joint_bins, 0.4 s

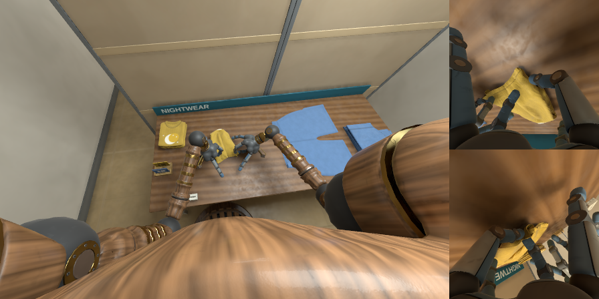R joints 89 31 -107 93 72 -73 -81, 523 -163 45, 1 68 -73, 1 73 68, 0, tips 0 -12 176, 124 0 174, 0 8 173, -115 0 177. L joints -3 -1 -21 107 11 -96 -50, 503 -8 71, 6 -24 -97, -24 94 -25, 35, tips 0 28 178, 142 0 161, 0 -27 178, -145 0 159. Torso joints 545. Base. Camera 97 -12 969, 44 -7 -89, -16 -99 0

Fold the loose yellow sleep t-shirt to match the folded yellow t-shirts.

129 127 130 124 135 127 119 0 128 128 128 128 128 128 128 128 128 128 128 128 127 128 127 127 126 129 132 47 128 127 128 129 128 127 128 128 128 128 128 128 128 128 128 128
